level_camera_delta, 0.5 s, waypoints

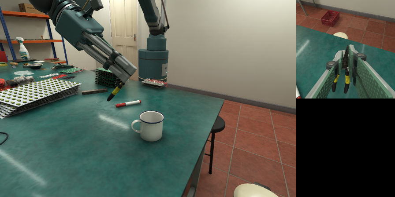R -64 104 464, 75 65 -13, -20 4 -98, 14. Camera 346, 1 39 92, 100 -2 0

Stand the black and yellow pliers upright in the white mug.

R600506505478468455486
